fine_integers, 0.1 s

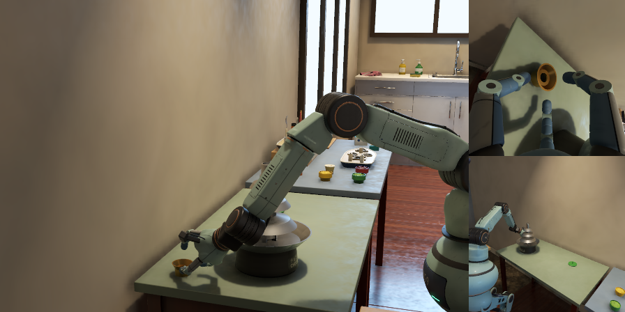R 667 -64 52, 54 -61 -58, -46 -79 41, 60, tips 0 -38 146, 33 19 146, -33 19 146. Base. Camera 616 1388 650, -4 -98 -21, -100 4 0
66746,-6424,5200,23363,-3860,9424,5976,0,-3819,14633,3263,1864,14645,-3282,1891,14640,0,0,0

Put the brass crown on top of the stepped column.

68025,-7708,4101,23375,-3838,9461,6095,0,-3819,14733,3288,1972,14645,-3382,1891,14640,0,-19,0
